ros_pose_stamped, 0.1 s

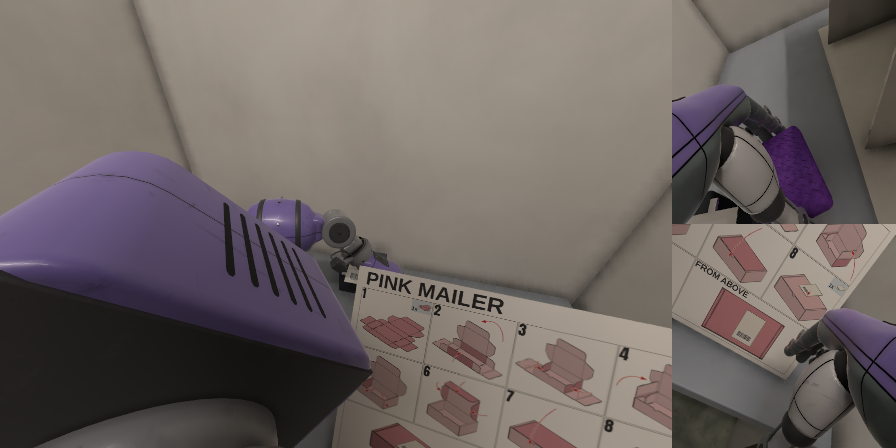R 398 -125 117, -2 -1 -100, 71 71 -2, 96, tips 15 -12 123, 21 104 125, 4 107 125, -13 107 122. L 384 349 62, -3 -14 -99, -91 42 -4, 87, tips 15 3 125, 21 -99 126, 4 -97 125, -12 -98 122. Base. Head 66 31. Camera 140 82 494, 35 78 -52, 91 -41 0
right_pose: {position: {x: 0.3980, y: -0.1254, z: 0.1168}, orientation: {x: -0.383, y: -0.924, z: 0.006, w: 0.006}}
right_gripper: {position: 0.0960}
right_thumb: {thumb_x: 0.0152, thumb_y: -0.0120, thumb_z: 0.1230}
right_index: {index_x: 0.0209, index_y: 0.1043, index_z: 0.1247}
right_middle: {middle_x: 0.0037, middle_y: 0.1067, middle_z: 0.1253}
right_ring: {ring_x: -0.0129, ring_y: 0.1068, ring_z: 0.1220}
left_pose: {position: {x: 0.3836, y: 0.3491, z: 0.0618}, orientation: {x: 0.534, y: -0.842, z: 0.051, w: 0.048}}
left_gripper: {position: 0.0865}
left_thumb: {thumb_x: 0.0146, thumb_y: 0.0032, thumb_z: 0.1248}
left_index: {index_x: 0.0209, index_y: -0.0992, index_z: 0.1261}
left_middle: {middle_x: 0.0037, middle_y: -0.0975, middle_z: 0.1251}
left_ring: {ring_x: -0.0125, ring_y: -0.0977, ring_z: 0.1217}
base: {forward: 0.0000, left: 0.0000, turn_left: 0.000}
head: {pan: 1.149, tilt: 0.548}

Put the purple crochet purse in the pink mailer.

right_thumb: {thumb_x: 0.0155, thumb_y: -0.0119, thumb_z: 0.1237}
right_index: {index_x: 0.0209, index_y: 0.1055, index_z: 0.1246}
right_middle: {middle_x: 0.0037, middle_y: 0.1068, middle_z: 0.1249}
right_ring: {ring_x: -0.0128, ring_y: 0.1068, ring_z: 0.1220}
left_pose: {position: {x: 0.3741, y: 0.3574, z: 0.0768}, orientation: {x: 0.523, y: -0.849, z: 0.056, w: 0.055}}
left_gripper: {position: 0.0717}
left_thumb: {thumb_x: 0.0143, thumb_y: -0.0128, thumb_z: 0.1262}
left_index: {index_x: 0.0208, index_y: -0.0928, index_z: 0.1275}
left_middle: {middle_x: 0.0039, middle_y: -0.0903, middle_z: 0.1251}
left_ring: {ring_x: -0.0122, ring_y: -0.0954, ring_z: 0.1218}
base: {forward: -0.0002, left: -0.0001, turn_left: 0.000}
